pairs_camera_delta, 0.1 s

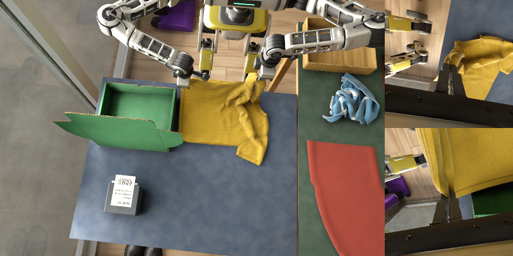R -27 -199 1252, 2 13 99, -10 99 -13, 4. L 267 -198 1157, 0 31 95, -10 94 -31, 4. Base. Camera 1220, 0 -29 -96

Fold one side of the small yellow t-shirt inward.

R: position x=+1 y=+11 z=+14 rotation rx=+5.5 ry=+0.9 rz=-0.3 grip=-3 | L: position x=+1 y=+3 z=+7 rotation rx=+1.0 ry=+0.3 rz=+0.3 grip=-2 | base forward=+0 left=+0 turn_left=+0.0
